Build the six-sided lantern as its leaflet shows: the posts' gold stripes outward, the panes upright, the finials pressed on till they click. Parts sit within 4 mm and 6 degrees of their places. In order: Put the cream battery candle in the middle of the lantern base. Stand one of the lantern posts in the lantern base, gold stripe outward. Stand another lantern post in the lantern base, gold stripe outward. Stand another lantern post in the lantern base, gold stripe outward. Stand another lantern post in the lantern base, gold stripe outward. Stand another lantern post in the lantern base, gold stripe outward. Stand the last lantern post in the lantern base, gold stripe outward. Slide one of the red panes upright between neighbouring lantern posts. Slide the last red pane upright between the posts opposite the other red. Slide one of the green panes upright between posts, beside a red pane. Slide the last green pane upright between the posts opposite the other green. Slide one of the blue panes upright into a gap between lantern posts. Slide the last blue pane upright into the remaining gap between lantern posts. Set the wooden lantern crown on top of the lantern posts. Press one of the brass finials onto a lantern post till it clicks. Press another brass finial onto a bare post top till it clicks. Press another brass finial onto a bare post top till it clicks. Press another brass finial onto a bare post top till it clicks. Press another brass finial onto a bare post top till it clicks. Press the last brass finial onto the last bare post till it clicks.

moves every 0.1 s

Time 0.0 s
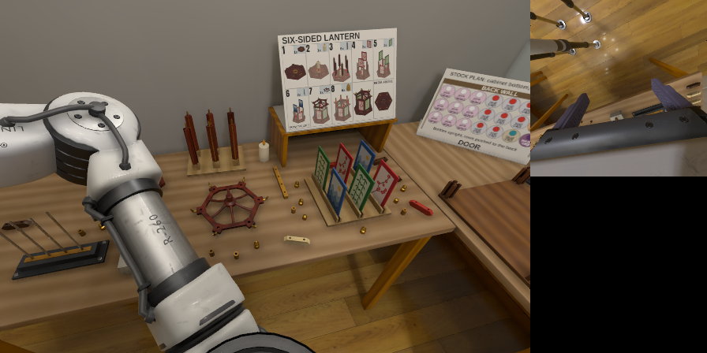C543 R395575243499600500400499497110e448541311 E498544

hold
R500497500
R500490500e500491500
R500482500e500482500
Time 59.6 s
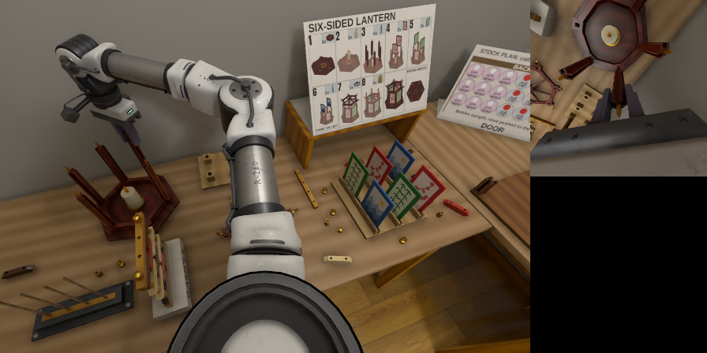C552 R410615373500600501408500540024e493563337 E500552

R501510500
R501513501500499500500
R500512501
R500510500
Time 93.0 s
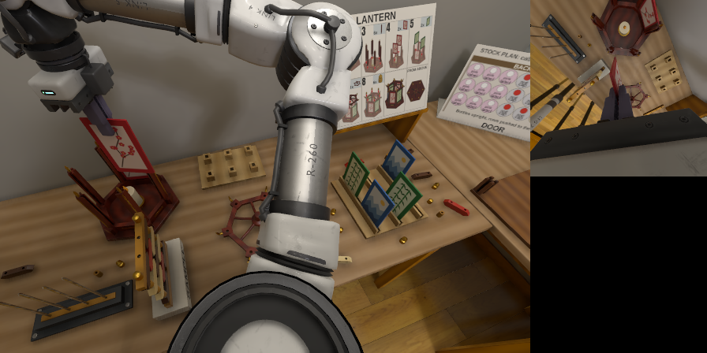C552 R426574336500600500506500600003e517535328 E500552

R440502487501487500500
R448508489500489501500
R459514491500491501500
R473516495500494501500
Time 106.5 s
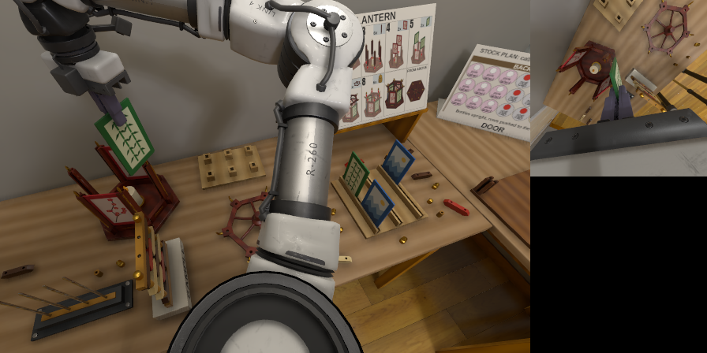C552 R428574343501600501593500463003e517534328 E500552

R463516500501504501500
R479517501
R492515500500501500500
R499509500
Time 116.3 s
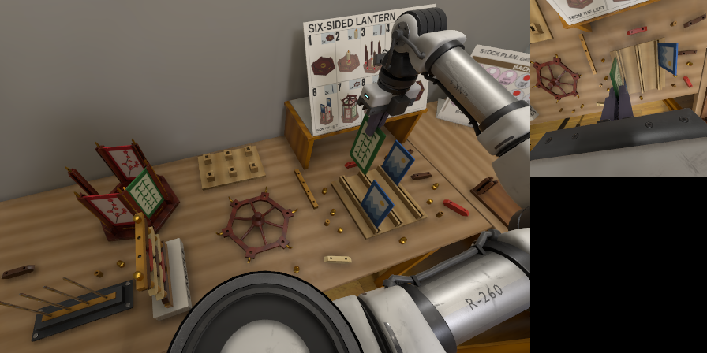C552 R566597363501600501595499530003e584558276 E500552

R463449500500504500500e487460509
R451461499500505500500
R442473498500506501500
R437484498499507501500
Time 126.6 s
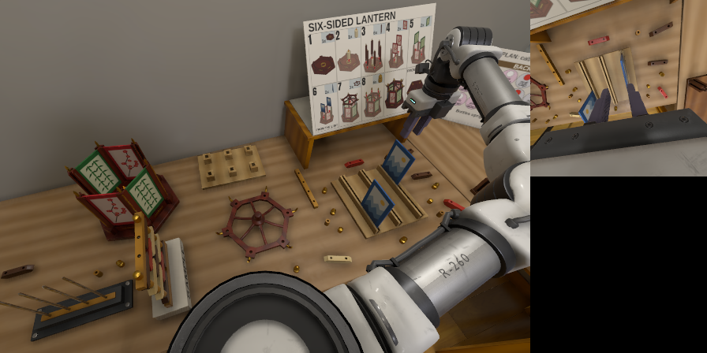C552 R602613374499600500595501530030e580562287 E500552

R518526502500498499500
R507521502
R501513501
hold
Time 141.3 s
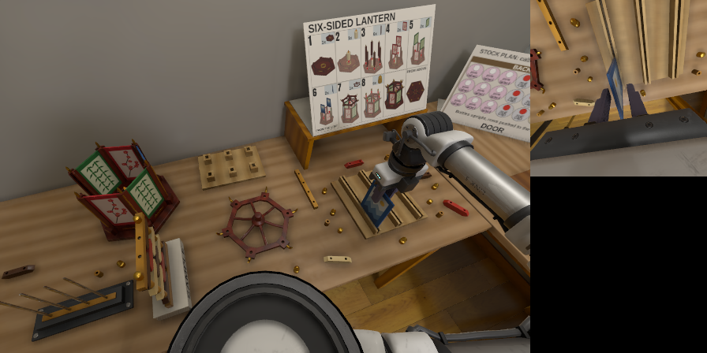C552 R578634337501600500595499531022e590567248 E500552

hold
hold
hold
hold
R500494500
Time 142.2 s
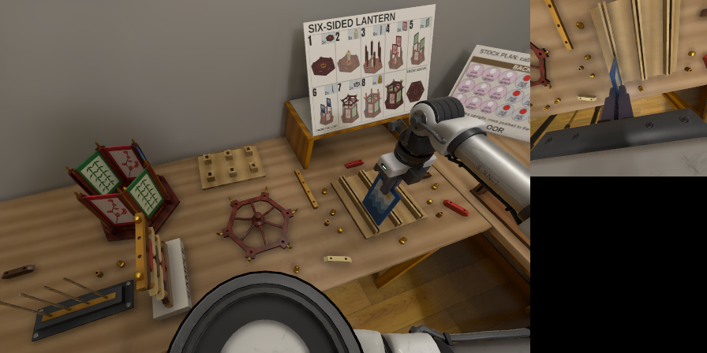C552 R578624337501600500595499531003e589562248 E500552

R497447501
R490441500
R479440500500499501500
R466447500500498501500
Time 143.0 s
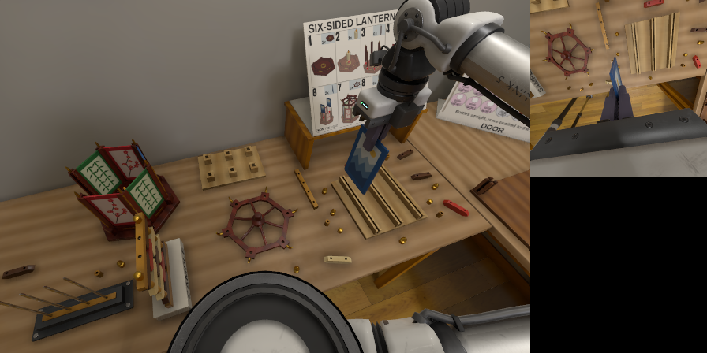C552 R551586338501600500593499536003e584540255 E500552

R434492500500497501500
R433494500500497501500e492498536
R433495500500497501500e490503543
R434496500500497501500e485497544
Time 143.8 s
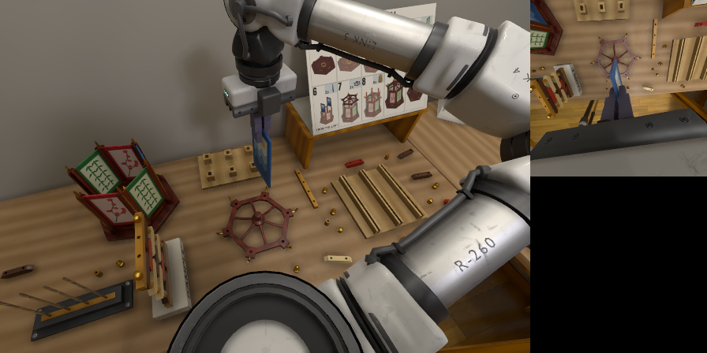C552 R495581338501600500590499544003e570536290 E500552

R434495500500496501500e460497550
R433495500500496500500e455502551
R434495500500497500500e450500546
R434495500500497500500e447494538
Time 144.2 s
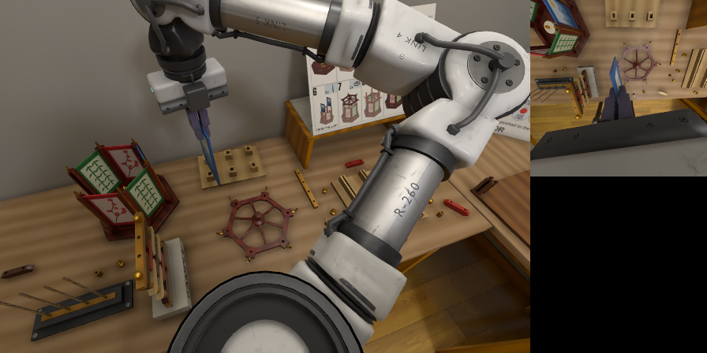C552 R467579338501600500588499548003e551536312 E500552

R434494500501497501500e444501537
R434494500501497501500e441505534
R434495501500497501500e439500525
R434495501500497500500e437494517
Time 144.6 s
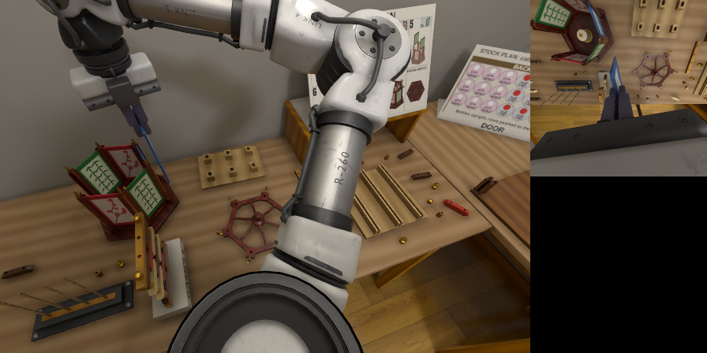C552 R439576339501600500585500552003e526535325 E500552

R434494500501497500500
R434495500501497501500
R434496501501497501500
R436498501500497501500
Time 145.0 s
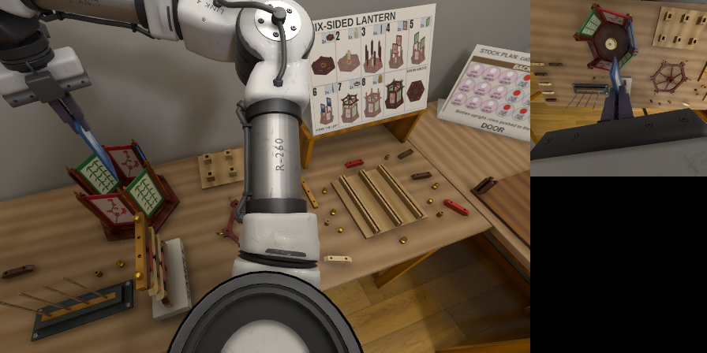C552 R411574339500600500583500556003e499534329 E500552

R438500501500497500500
R445506501501497500500
R456512501501498501500
R472516502501499501500
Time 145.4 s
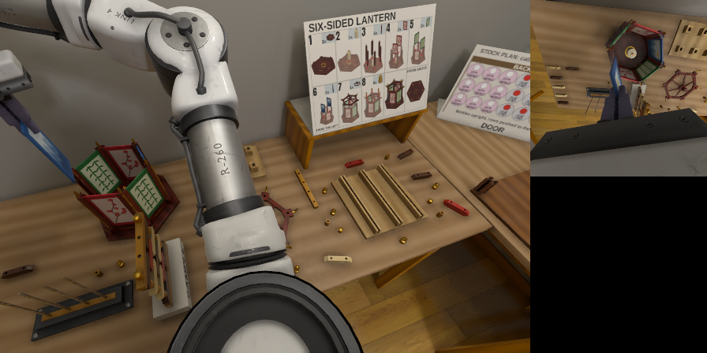C552 R388576339501600500581500559003e475536327 E500552

R487517502
R496513502
hold
hold
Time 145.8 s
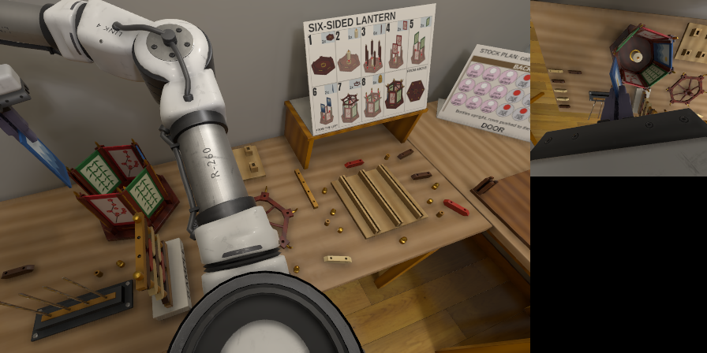C552 R384582339500600500581500559003e472539327 E500552

hold
R500505500500499501500
R500510500
R501513500
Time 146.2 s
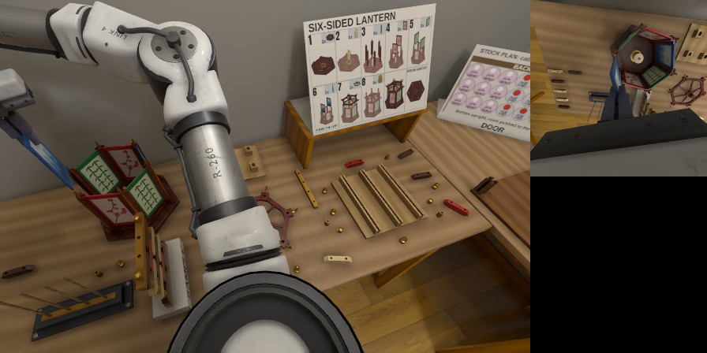C552 R384584339499600500580500560003e473540327 E500552

R501513500
R500511500
R499509500
R500505500
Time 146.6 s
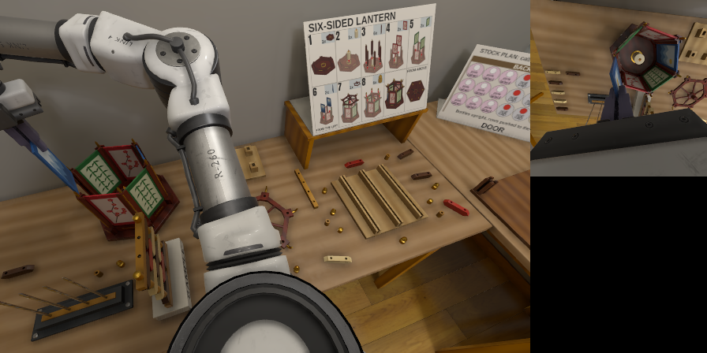C552 R385589339499600500580500560003e474542328 E500552

hold
hold
R500500499500499500500
hold
hold
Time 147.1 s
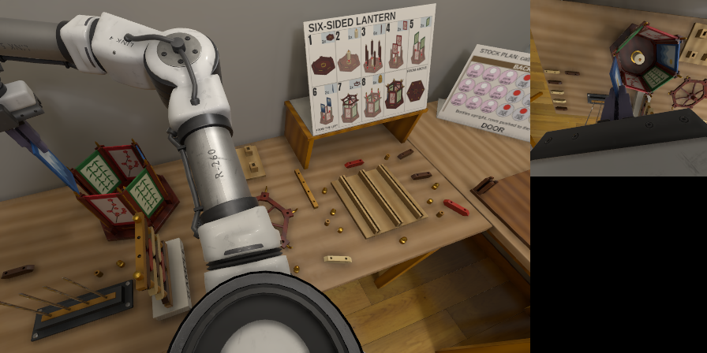C552 R385589339499600500580500560003e474542328 E500552

R500509500
R500519500
R500529501
R500533501
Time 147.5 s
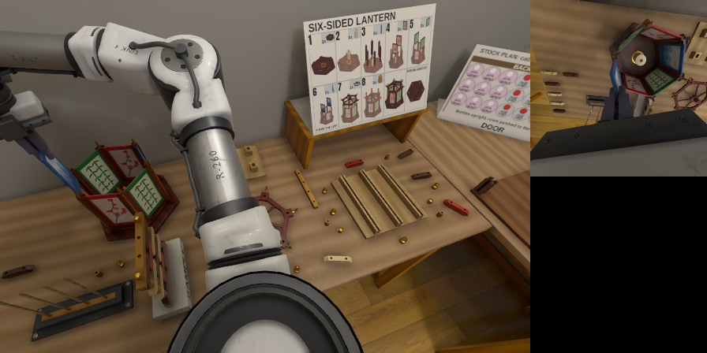C552 R385596339499600500580500560003e474545330 E500552

R500536500
R500535500
R500535500
R500535501
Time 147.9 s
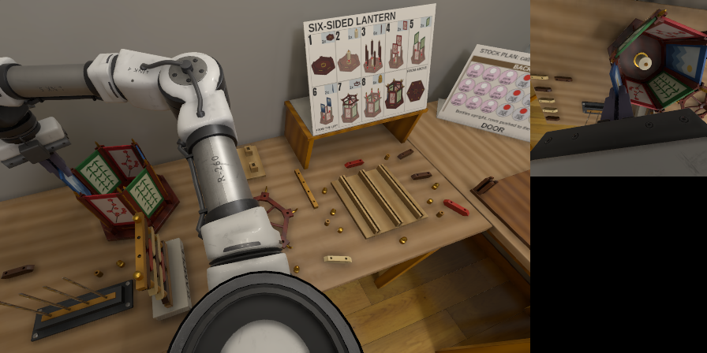C552 R384611339499600500580500561003e475552332 E500552

R500534500
R500530500
R500523500
R500516500
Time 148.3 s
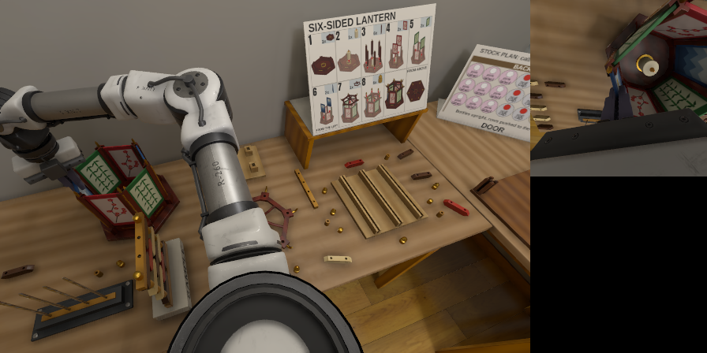C552 R384624340499600500580500560003e474558333 E500552

R500508500
hold
hold
R500501500500500500540
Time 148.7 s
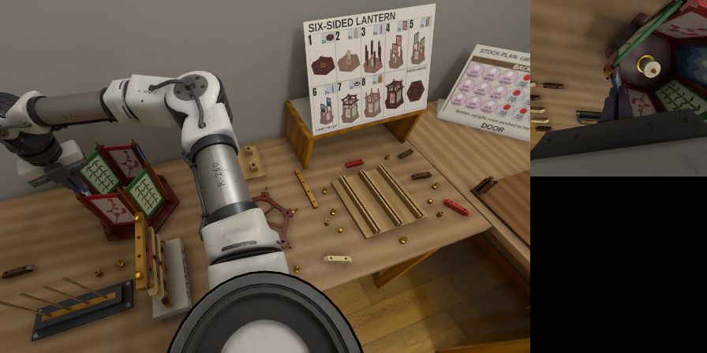C552 R384626340499600500580500560003e474559333 E500552

R500501500500500500540
R500501500500500500540
R500501500500500500535
hold
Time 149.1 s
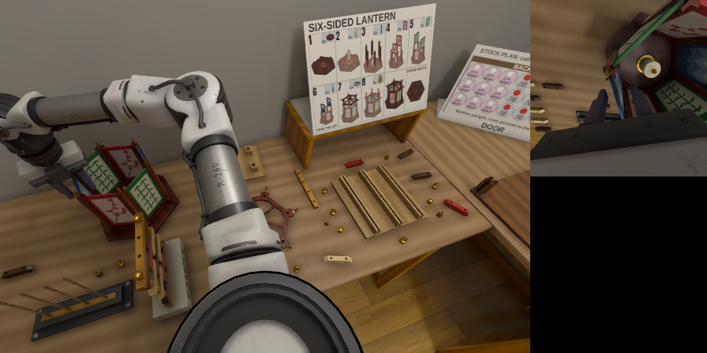C552 R384626340500600500580500560045e474559333 E500552

hold
R500499500
hold
R500494500
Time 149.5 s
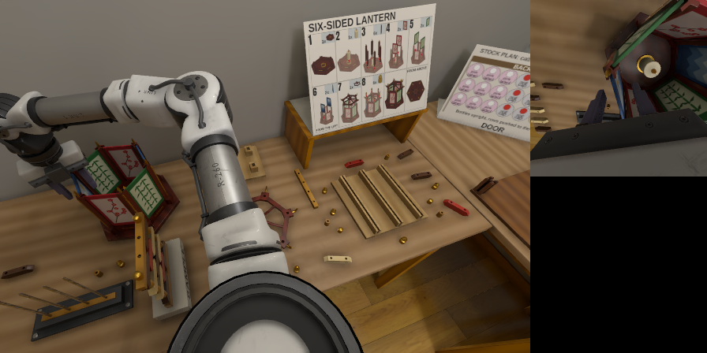C552 R384626340500600500580500560046e474559333 E500552

R500483500
R506470500
R516458500500501500500
R531458500
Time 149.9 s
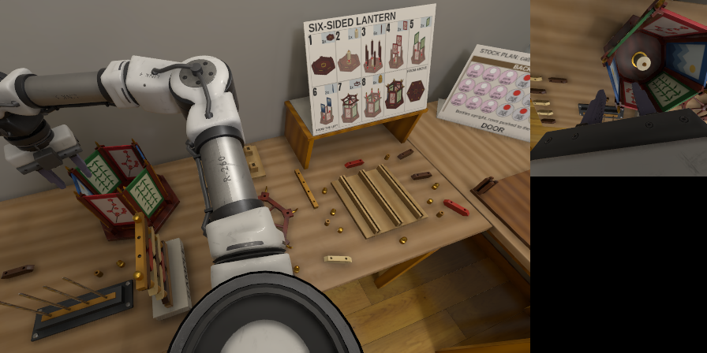C552 R389612339499600500580500560046e478553333 E500552

R548469500500501500500
R559483499e559489505
R564493499
R565499499499501499500
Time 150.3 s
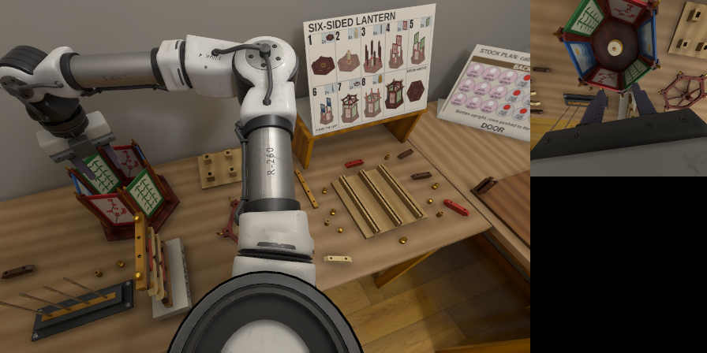C552 R413605339499600501581500559046e501547334 E500552

R566502499499502499500
R565504498
R565504498
R565504499500501499500
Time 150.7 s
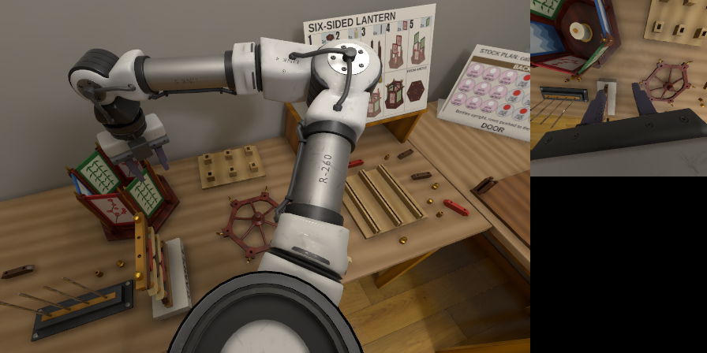C552 R441607338499600501582500558046e527546329 E500552

R566504499e561506475
R566505499499501500500
R565505499499501500500
R564509499
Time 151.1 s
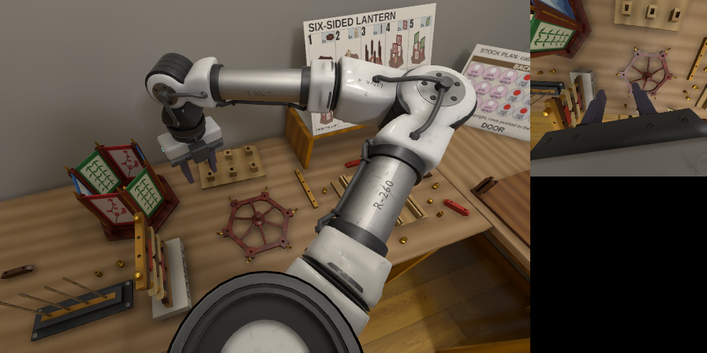C552 R468608337500600501583500556046e553549316 E500552

R562515499500501499500
R557526499500502499500
R550538499
R538548499
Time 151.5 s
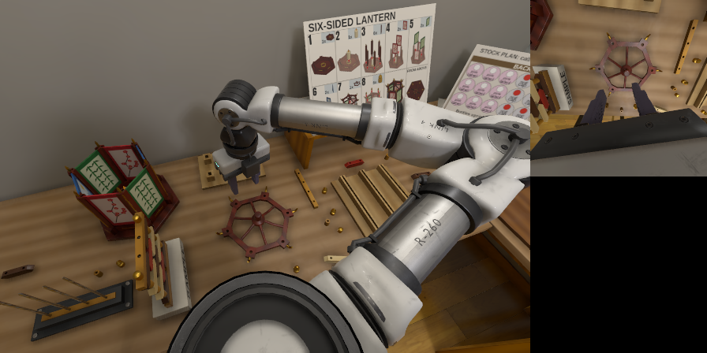C552 R491621337500600501584499555046e571555300 E500552

R524553499
R513551499e508528495
R506544499
R502533500
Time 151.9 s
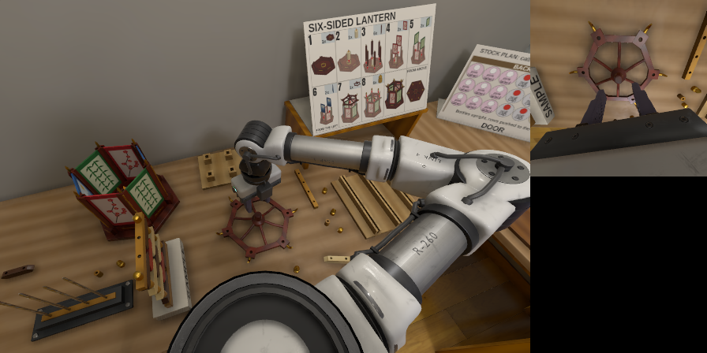C552 R496641336500600501584499555046e575567296 E500552

R500523500
R500513500
R500506500
hold
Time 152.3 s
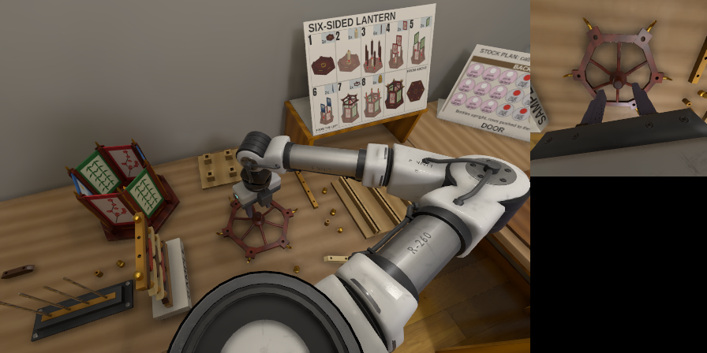C552 R496646337501600501584499555046e575570297 E500552

hold
hold
R500507500
R499515500
R499521500
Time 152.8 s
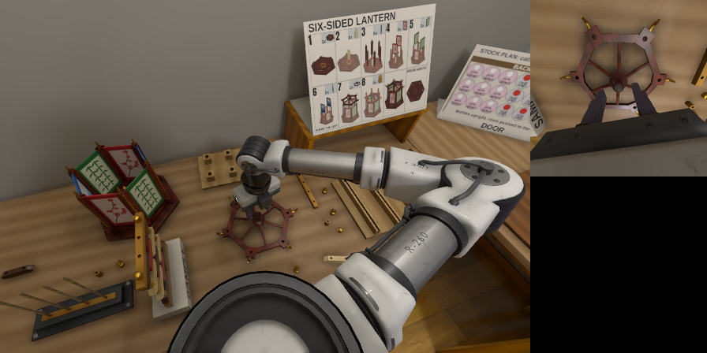C552 R496650337501600501584499555046e575572298 E500552

R500522500
R500518500499501500500
R500512500
R500506500500500500500
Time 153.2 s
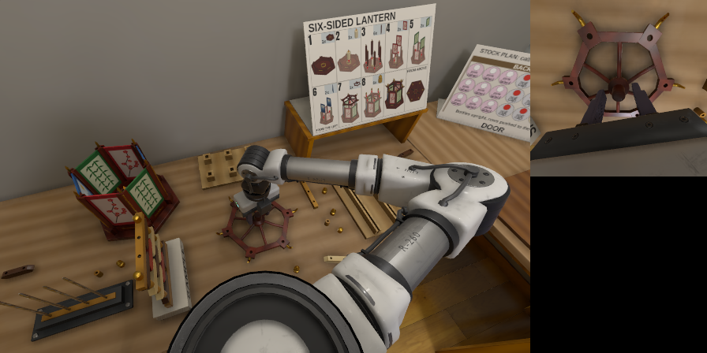C552 R496657337501600500584500554046e574575299 E500552

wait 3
R500500500500500500460
R500500500500500500460
R500500500500500500460
hold
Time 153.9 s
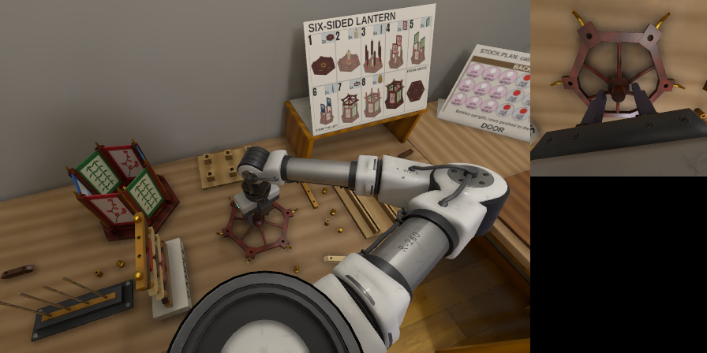C552 R496657337501600500584499554040e574576299 E500552

R500500500500500500460
hold
hold
hold
R500495500
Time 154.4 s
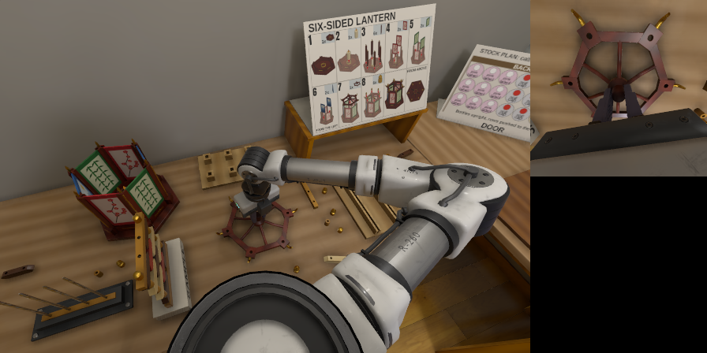C552 R496657337501600500584499554020e574576299 E500552

R500485500
R500470500
R500454500
R500443500e502473494
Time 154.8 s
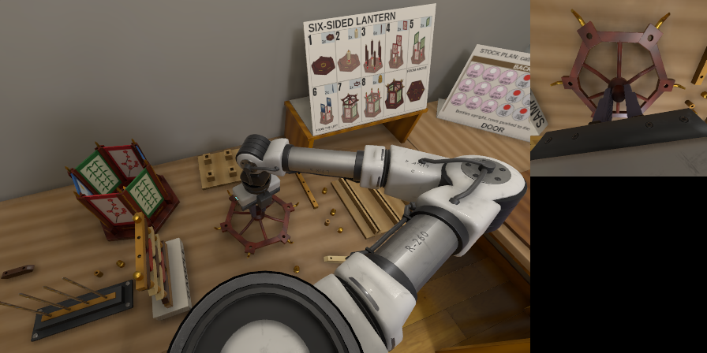C552 R496646337501600500584499554020e575569298 E500552

R500438501
R498436501
R495435501
R487437502500501500500
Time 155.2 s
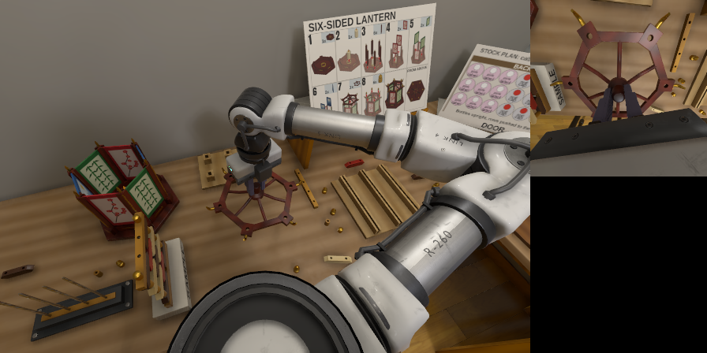C552 R495619337501600500584499554020e575556295 E500552

R476441504500502500500
R463449507500502500500
R452460508500503500500
R443473509499504500500
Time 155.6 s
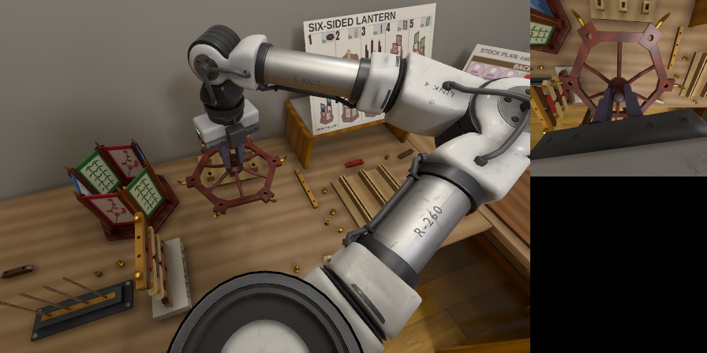C552 R481597339501600500586499552020e563543304 E500552

R438483510500504500500e450487540
R436490510500503501500e447504543
R436494510501503501500e445506538
R436495509500504500500e441500531
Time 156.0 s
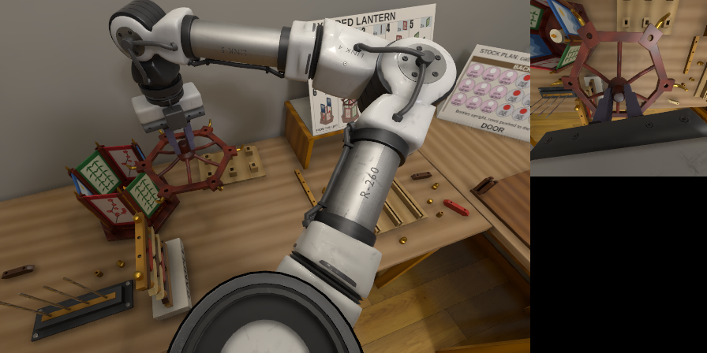C552 R454592343500600500588500547020e541542321 E500552

R435495509501504500500
R435495510501504500500
R436496510501504501500
R437498510501504501500
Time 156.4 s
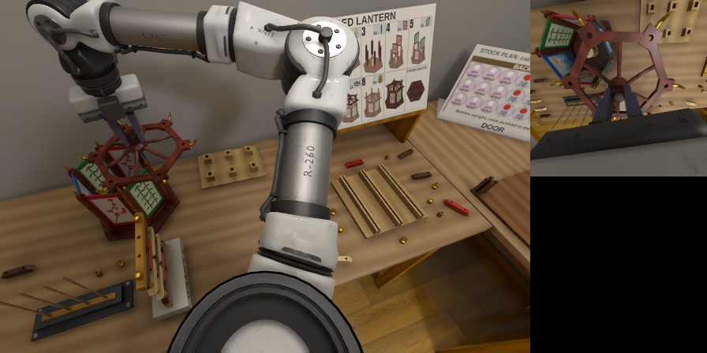C552 R427590347501600500591500542020e515539330 E500552

R440501510501504500500
R447506509500503500500
R458513507500502501500
R473517505501502501500
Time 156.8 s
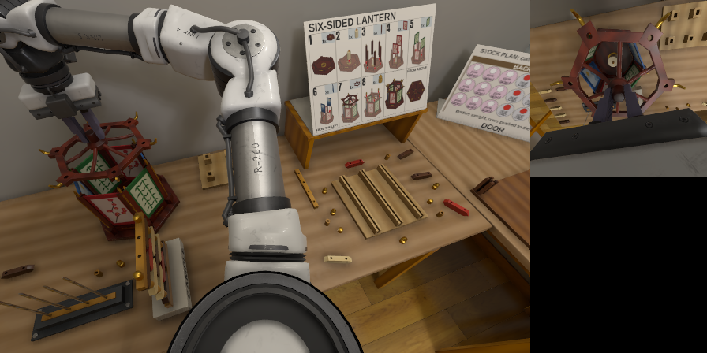C552 R405592351500600499593500538020e492542332 E500552

R487517504
R496513502
hold
hold
